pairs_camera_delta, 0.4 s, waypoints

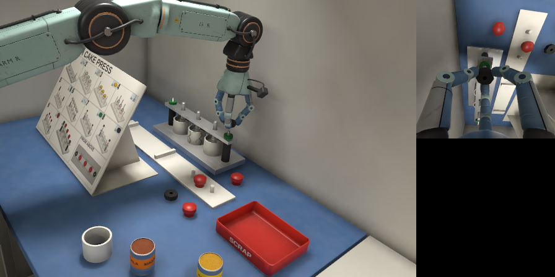R 60 -48 1057, -10 88 47, -96 4 -29, 27, tips 0 -22 146, 19 10 145, -19 10 145. Base. Camera 595, 9 -88 -47

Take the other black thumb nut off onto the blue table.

position x=-40 y=+28 z=-50 rotation rx=-2.4 ry=+19.9 rz=+10.4 grip=-15 thumb thumb_x=+0 thumb_y=+8 thumb_z=-3 index index_x=-8 index_y=-6 index_z=-4 middle middle_x=+8 middle_y=-5 middle_z=-4 | base forward=+0 left=+0 turn_left=+0.0
